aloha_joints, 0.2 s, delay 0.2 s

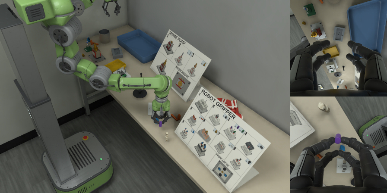R joints 49 -7 56 51 136 125 -57, 371 -529 81, 0 0 -100, -81 59 0, 10, tips 18 -14 146, 18 12 146, -18 4 146, -18 -6 146. L joints 10 22 75 22 105 165 -100, 586 286 322, 0 0 -100, 97 -26 0, 40, tips 18 28 146, 18 -28 146, -18 -28 146, -18 28 147. Torso joints 796. Base. Camera -256 -1252 1124, 43 60 -68, 81 -59 -1
[0.176, 0.379, 1.305, 0.383, 1.833, 2.873, -1.748, 0.31, 0.018, 0.028, 0.146, 0.018, -0.028, 0.146, -0.018, -0.028, 0.146, -0.018, 0.028, 0.147, 0.851, -0.117, 0.983, 0.886, 2.373, 2.180, -0.991, 0.08, 0.018, -0.014, 0.146, 0.018, 0.012, 0.146, -0.018, 0.004, 0.146, -0.018, -0.006, 0.146, 0.796, 0.000, 0.000, 0.000]

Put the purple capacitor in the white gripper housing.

[0.176, 0.379, 1.305, 0.383, 1.833, 2.874, -1.748, 0.31, 0.018, 0.027, 0.146, 0.018, -0.028, 0.146, -0.018, -0.028, 0.146, -0.018, 0.028, 0.146, 0.672, -0.288, 1.111, 1.013, 2.298, 2.306, -0.943, 0.00, 0.018, 0.001, 0.139, 0.018, -0.010, 0.135, -0.018, -0.019, 0.133, -0.018, 0.015, 0.134, 0.796, 0.000, 0.000, 0.000]
